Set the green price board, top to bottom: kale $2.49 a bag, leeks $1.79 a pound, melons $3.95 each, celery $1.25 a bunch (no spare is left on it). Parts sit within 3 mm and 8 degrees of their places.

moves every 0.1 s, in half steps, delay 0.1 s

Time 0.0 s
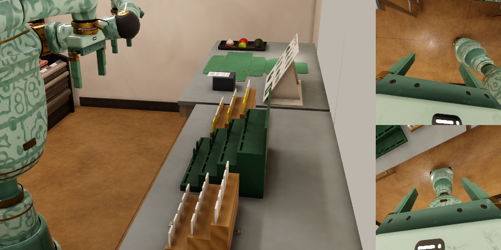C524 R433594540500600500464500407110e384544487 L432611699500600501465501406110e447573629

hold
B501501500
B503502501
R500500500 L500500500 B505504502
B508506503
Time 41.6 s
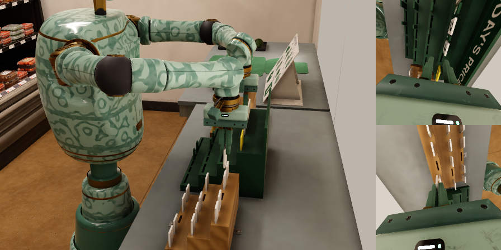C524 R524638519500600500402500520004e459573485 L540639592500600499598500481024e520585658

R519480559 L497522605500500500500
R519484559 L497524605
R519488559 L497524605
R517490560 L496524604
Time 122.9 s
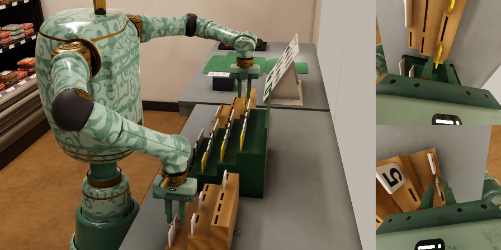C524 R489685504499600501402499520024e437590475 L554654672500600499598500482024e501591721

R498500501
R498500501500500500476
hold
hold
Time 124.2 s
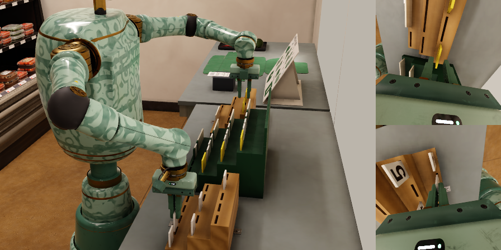C524 R489679505500600501402500520004e435588474 L554654672500600499598500482024e501591721

R512472576500500500500
R512482592
R512488596e575494527
R513496598
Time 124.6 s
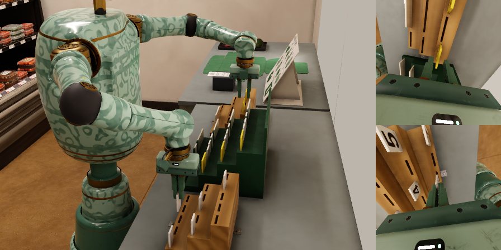C524 R491673520500600500402500520004e443586477 L554654672500600499598500482024e501591721

R513498598
R513500598
R513500598
R510502597
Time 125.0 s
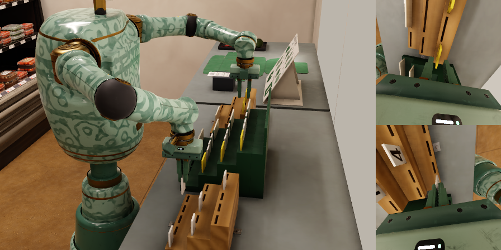C524 R494672541500600500402500520004e461587485 L554654672500600499598500481024e501591721

R512502596
R513502598
R513500598
R512502596
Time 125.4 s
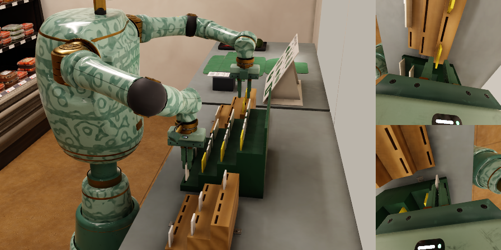C524 R497673562499600500402500520004e476591499 L554654672500600499598500482024e501591721

R512502596
R512504596
R512506596
R511510590
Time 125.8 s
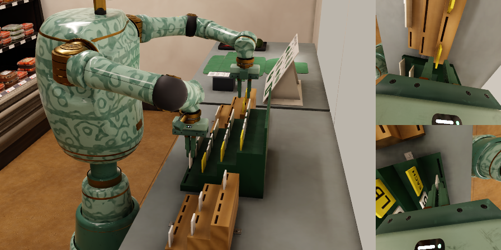C524 R501674583499600499402500520004e488595517 L554654672500600499598500482024e501591721

R511514579
R507518557
R505522533
R502518513
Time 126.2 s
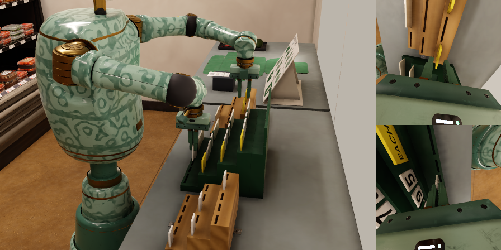C524 R503677600500600499402500520004e493599533 L554654672500600499598500482024e501591721

R499512503
hold
hold
hold
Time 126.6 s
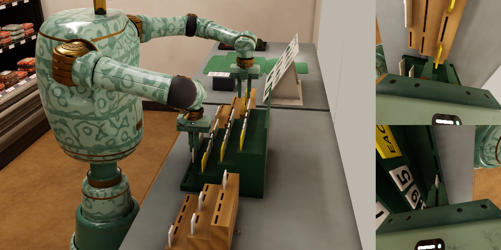C524 R503680602500600500402500520004e493601535 L554654672500600499598500481024e501591721

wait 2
R496502500 L498510501499500503500
R492504502498500501500 L498520501
R493508503 L500528500
R496510502 L502530499
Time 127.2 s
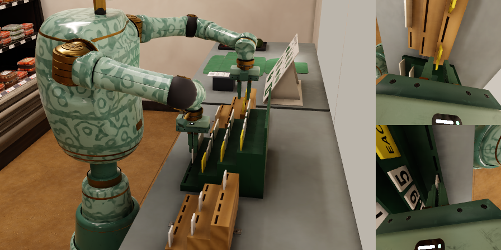C524 R502680602500600499402500520004e493601535 L553657672499600499598501482024e501592721

R499510498 L499524498
R499510498 L499514498
R498514501 L498506501
R498514501 L498502501500500500476
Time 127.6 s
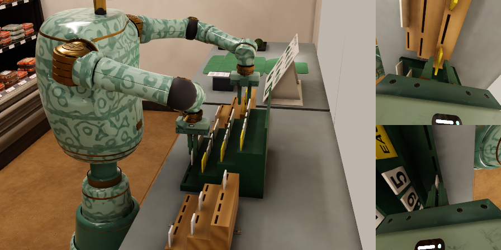C524 R502683602500600499402500520004e493603536 L554662672499600499598501482024e501594720

R500510500
R500506500
hold
hold
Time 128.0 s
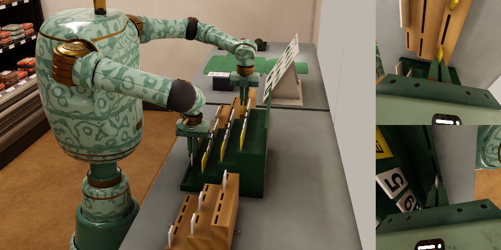C524 R502685602500600499402500520004e493604536 L554662672499600499598501482004e501594720

hold
hold
R499500498
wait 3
R500498500500500500520 L500496500
L500490500
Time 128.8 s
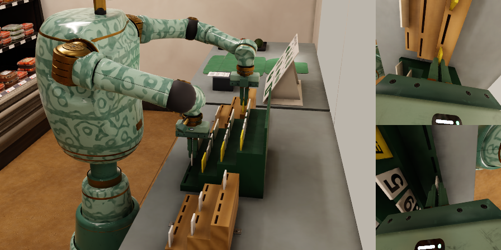C524 R502686602500600499402500520004e493604536 L554662672499600499598501482004e501594720

R500494500 L498480501
R498486501 L497470499
R499472498 L498456496
R498460492 L494446492
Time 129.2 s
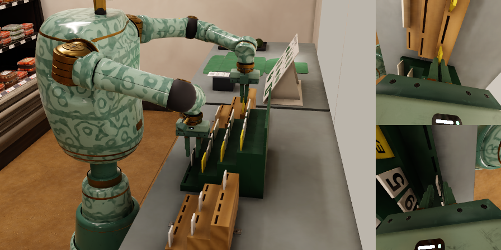C524 R502684602499600499402500520024e493604536 L554658672499600499598501482004e501593720

R499448474 L484436476
R499440456 L472436456
R500446434 L461452432
R498458417500500500500 L452474417
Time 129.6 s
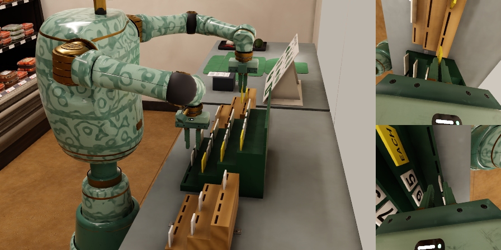C524 R502673597500600499402500520024e493596529 L551646667499600499598500481004e502587720

R499470408 L449496411500500500500
R498480406 L447510412
R499486405 L447518412
R499490405 L447522412
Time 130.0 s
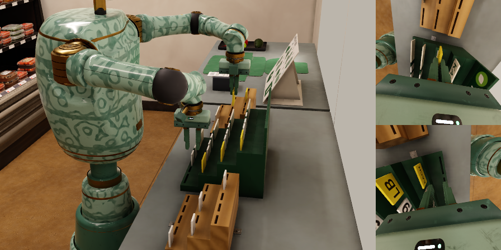C524 R502666578500600500402500520024e486589511 L540644648499600500598501481004e507588713

R499494403 L447526412
R499494403 L449524411
R499492403 L447524412
R499494403 L447524412
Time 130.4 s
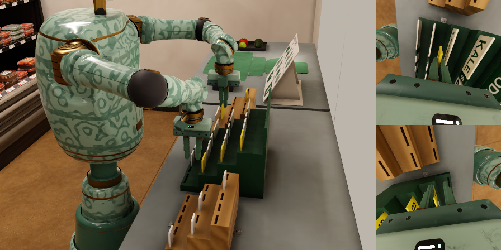C524 R502664557500600500402500520024e473585495 L529649629499600500598501481004e514592700

R499494403 L447524412
R499494403 L450524413
R499492405 L448526414
R499492405 L447526412
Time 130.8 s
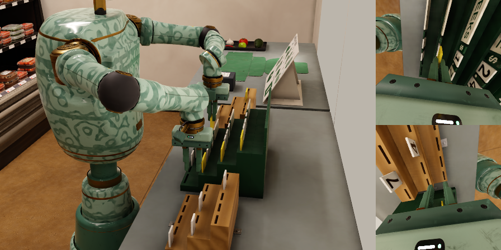C524 R501663536500600500402500520024e459583484 L518655610499600500598501481004e519597682

R499492403 L448528414e496534411
R499494403 L451532415
R499496405 L453540418
R499496405 L455548424
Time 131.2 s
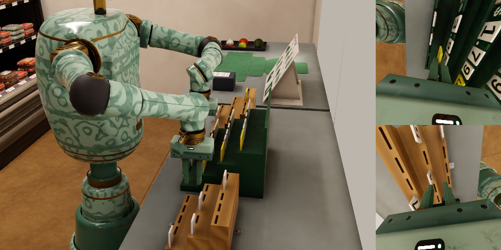C524 R501662515500600500402500520024e445582477 L507661591498600500598502481004e518604662

R499498405 L462556438
R499504408 L472558454
R498510426 L485552474
R499516447 L495540489
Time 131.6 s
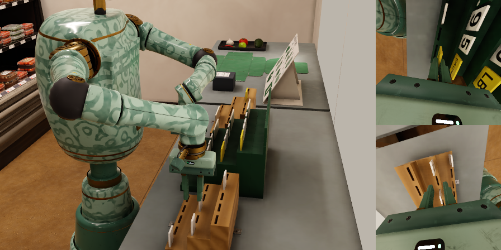C524 R501662494500600501402500520024e436582475 L498673577498600501598502481004e513611647

R501518473 L500526500
R500516491 L499514503
hold
L500500500
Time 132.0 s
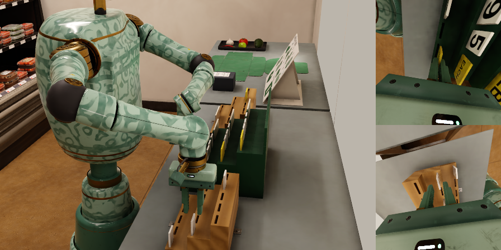C524 R501665487500600500402500520024e435584474 L497679576499600500598501481004e511615646

hold
hold
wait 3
L499498503
hold
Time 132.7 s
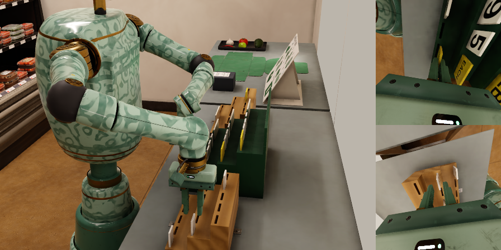C524 R501666487500600500402500520024e435584474 L497680576499600500598501481004e511615646

hold
hold
R499510503 L495502503
R499522503 L489506505
R499530503 L493508503
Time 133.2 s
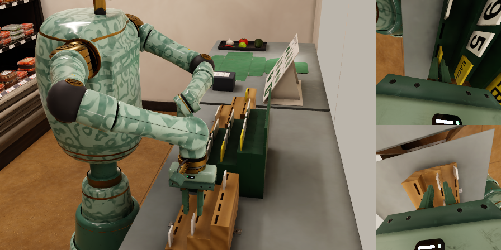C524 R501667487500600500402500520024e435584474 L497680576499600500598501481004e511615646

R499532503 L496508502
R500524500 L498510501
R500514500 L500512500
R498506501 L500514500
